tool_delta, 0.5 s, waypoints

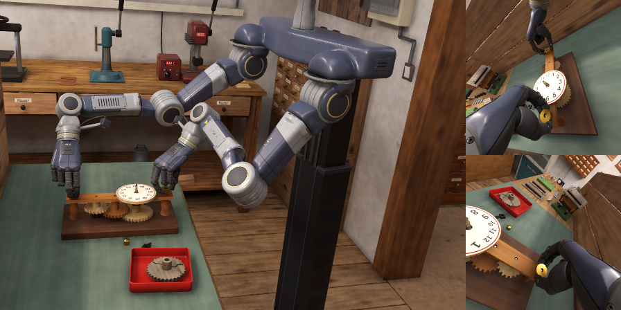R -387 656 1255, 0 100 1, 22 1 -98, 21, tips 15 30 124, 24 65 125, 6 66 125, -10 40 65, -21 39 58. L -138 656 1318, 0 100 0, 78 0 62, 22, tips 15 -27 125, 24 -64 126, 6 -64 125, -10 -40 66, -21 -39 59. Base. Camera 777, 3 38 93, 100 -9 0

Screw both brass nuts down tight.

R501500500501500608485t501512497i500496499m500495498r500500494l501500495 L499501500500500609484t501484495i499509497m500505498r500500495l501499496 B500500500
